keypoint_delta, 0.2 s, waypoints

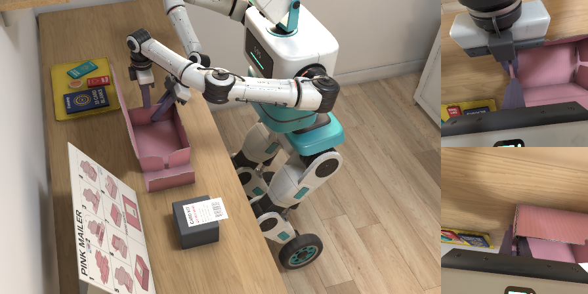R -222 1166 1289, -62 76 -19, 29 0 -96, 10. L -242 1107 1279, -1 100 0, 29 0 -96, 0. Base. Camera 1199, 1 72 70, 100 -1 0

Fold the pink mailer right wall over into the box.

R497502499502500496499500505 L500525503501500499501500499 B500500500
